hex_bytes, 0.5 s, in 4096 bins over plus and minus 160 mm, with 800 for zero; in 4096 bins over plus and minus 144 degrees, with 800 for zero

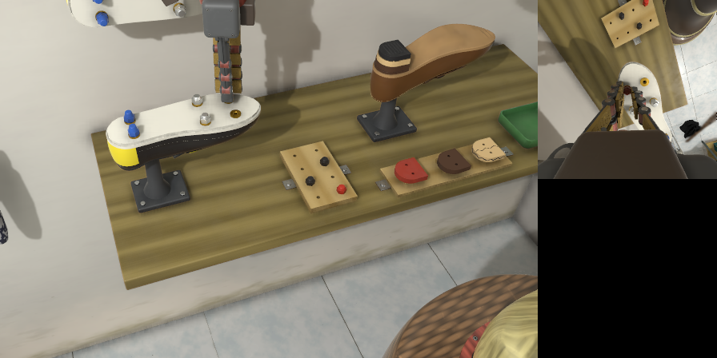R -62 593 776, 0 100 0, -4 0 -100, 14. Camera 787, 1 72 69, 100 -1 0

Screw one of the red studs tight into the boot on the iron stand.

8047FF8007FC802812C74
